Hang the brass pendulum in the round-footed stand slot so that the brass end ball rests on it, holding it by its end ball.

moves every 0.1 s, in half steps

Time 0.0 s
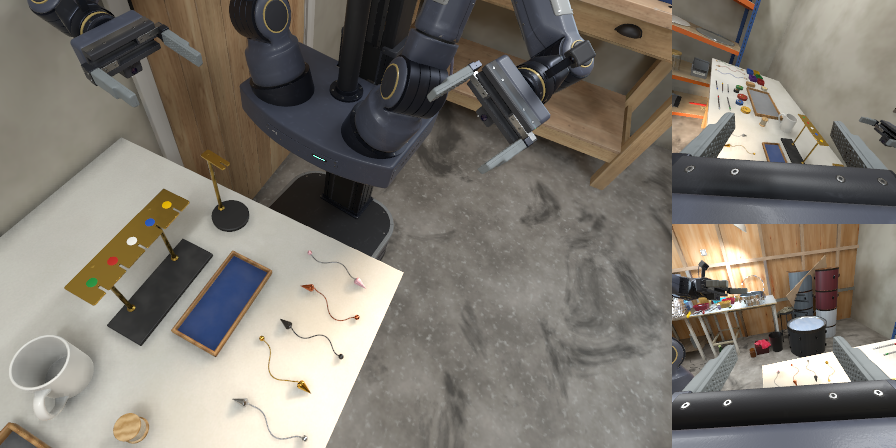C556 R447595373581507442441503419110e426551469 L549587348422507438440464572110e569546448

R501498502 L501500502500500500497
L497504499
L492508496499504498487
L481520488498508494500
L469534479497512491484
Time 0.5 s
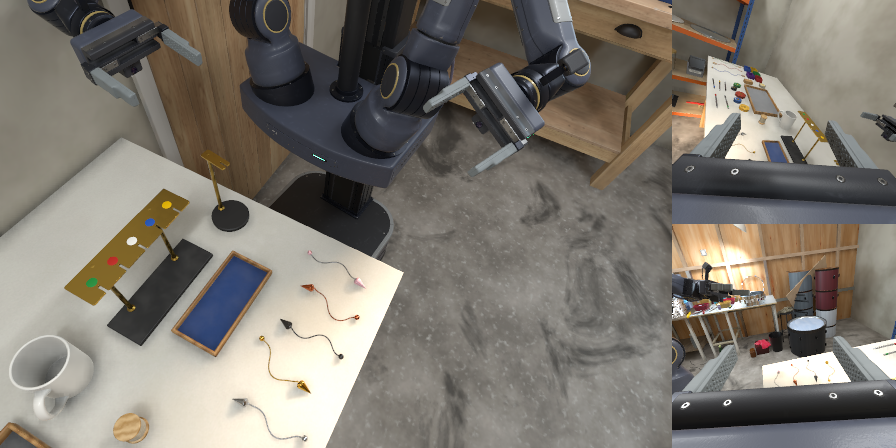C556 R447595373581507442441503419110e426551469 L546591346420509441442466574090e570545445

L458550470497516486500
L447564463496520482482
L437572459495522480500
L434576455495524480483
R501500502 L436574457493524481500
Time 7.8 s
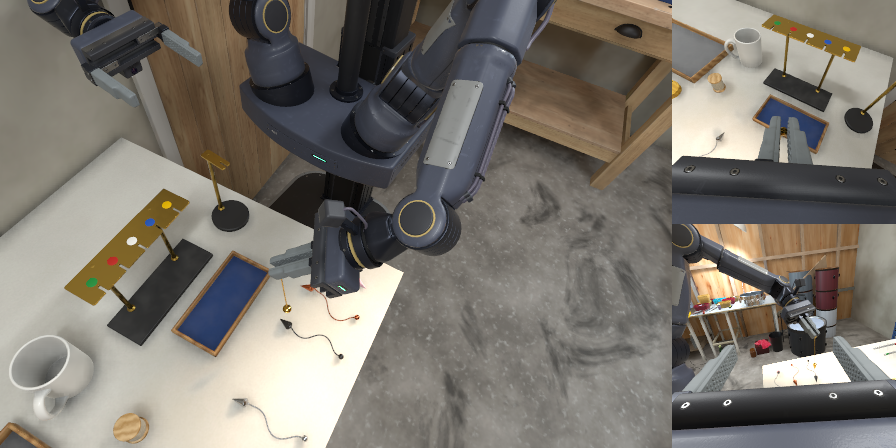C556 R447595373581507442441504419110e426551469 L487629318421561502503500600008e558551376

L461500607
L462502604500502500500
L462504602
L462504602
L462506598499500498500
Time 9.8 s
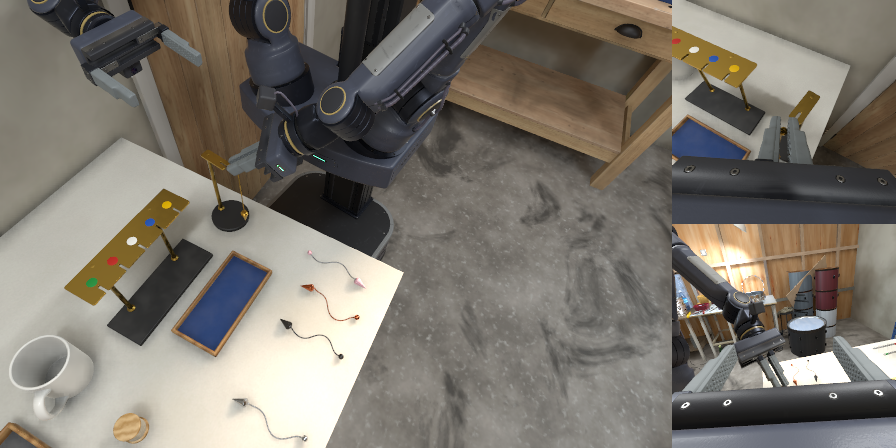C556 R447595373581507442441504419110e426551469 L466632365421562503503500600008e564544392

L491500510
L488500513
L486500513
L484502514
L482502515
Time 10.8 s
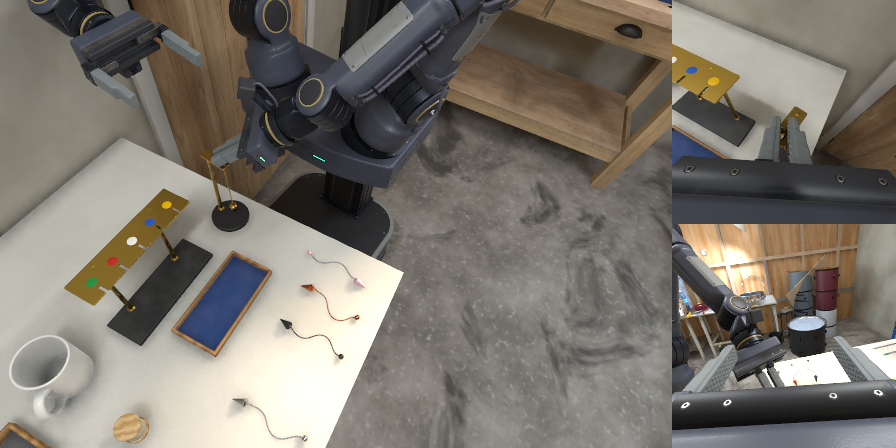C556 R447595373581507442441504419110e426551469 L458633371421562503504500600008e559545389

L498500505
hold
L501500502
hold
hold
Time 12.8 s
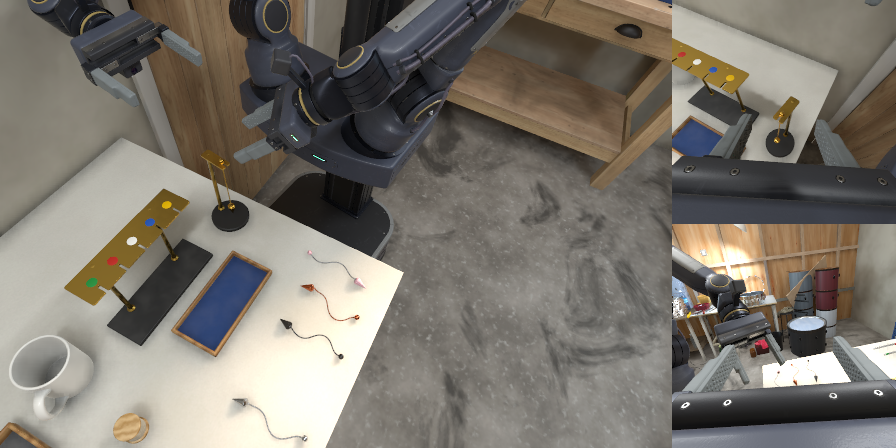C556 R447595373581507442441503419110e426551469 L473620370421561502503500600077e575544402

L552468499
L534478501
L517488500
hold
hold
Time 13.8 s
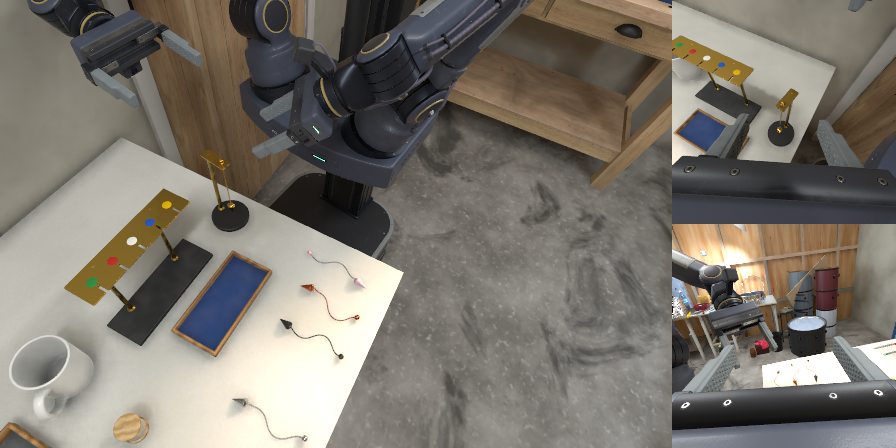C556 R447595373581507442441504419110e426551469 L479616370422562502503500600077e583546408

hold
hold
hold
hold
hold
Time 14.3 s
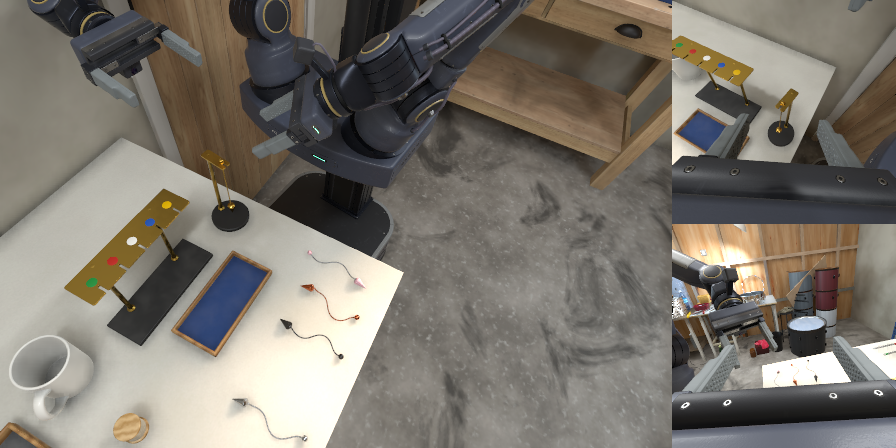C556 R447595373581507442441504419110e426551469 L479616370422562502503500600077e583546408

hold
hold
hold
hold
hold
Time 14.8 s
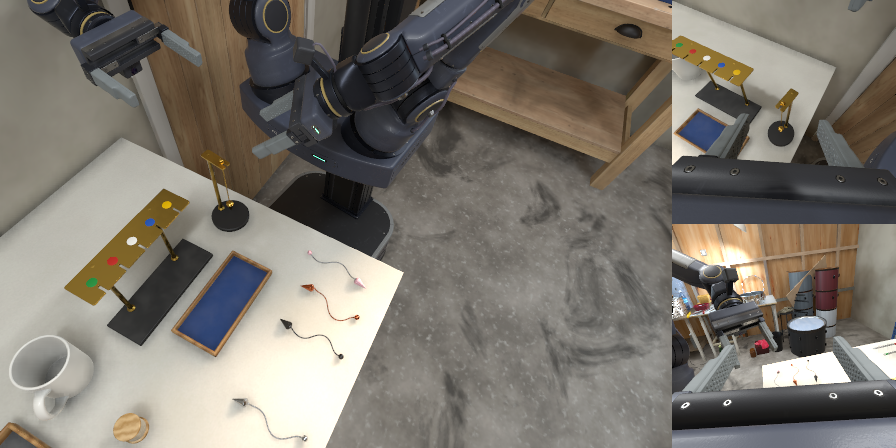C556 R447595373581507442441504419110e426551469 L479616370422562502503500600077e583546408

done
